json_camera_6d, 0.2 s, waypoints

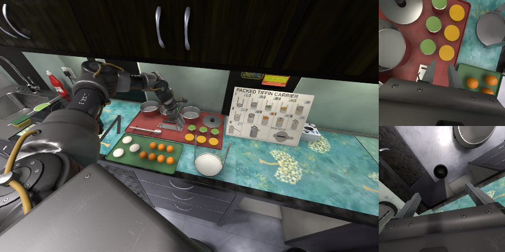R 606 315 154, 0 72 69, -84 -38 39, 110. L -44 -14 818, 42 72 56, -19 67 -72, 30. Base. Head 33 44. Camera 662, 0 -72 -69
{"right": {"position": [0.606, 0.315, 0.154], "rotation": [-0.540, 0.585, -0.605, -0.842, -0.375, 0.388], "gripper": 0.110}, "left": {"position": [-0.044, -0.014, 0.818], "rotation": [0.890, -0.191, -0.414, -0.189, 0.672, -0.716], "gripper": 0.030}, "base": [0.000, 0.000, 0.000], "head": [0.570, 0.768]}

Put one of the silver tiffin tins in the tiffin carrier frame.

{"right": {"position": [0.607, 0.316, 0.154], "rotation": [-0.540, 0.585, -0.605, -0.842, -0.376, 0.388], "gripper": 0.110}, "left": {"position": [-0.024, -0.056, 0.861], "rotation": [0.902, -0.308, -0.304, -0.007, 0.692, -0.722], "gripper": 0.030}, "base": [0.000, 0.000, 0.000], "head": [0.564, 0.769]}
